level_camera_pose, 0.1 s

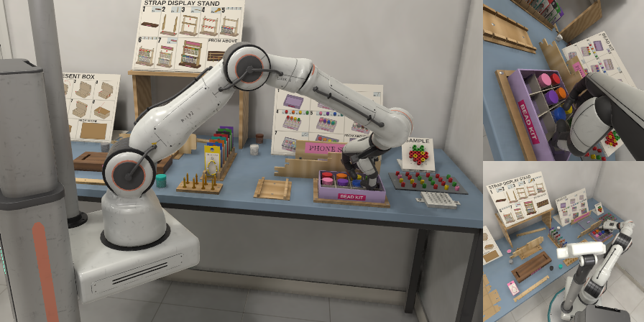R 375 506 1234, 23 94 26, -39 -16 90, 13, tips 25 42 154, 25 89 157, 9 63 91, -15 60 82, -31 59 74. Base. Camera 543, 0 34 94, 100 -1 0
R594627558523594526461484590013t500500500i500500500m500500500r500500500l500500500 B500500500

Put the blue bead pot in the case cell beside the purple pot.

R594626558523594526461484590009t500501500i500497498m500499501l501499501
